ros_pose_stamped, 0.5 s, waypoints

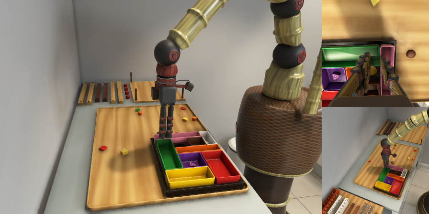R 520 384 951, 0 -1 -100, 35 -94 1, 23. Base. Camera 422 1164 1379, 13 -91 -39, -99 -15 3
pose: {position: {x: 0.5196, y: 0.3844, z: 0.9513}, orientation: {x: 0.984, y: 0.176, z: -0.001, w: 0.007}}
gripper: {position: 0.0227}
base: {forward: 0.0000, left: 0.0000, turn_left: 0.000}

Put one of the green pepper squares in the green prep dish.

pose: {position: {x: 0.5061, y: 0.4276, z: 0.9396}, orientation: {x: 0.985, y: 0.171, z: -0.002, w: 0.004}}
gripper: {position: 0.0205}
base: {forward: -0.0001, left: 0.0000, turn_left: 0.000}
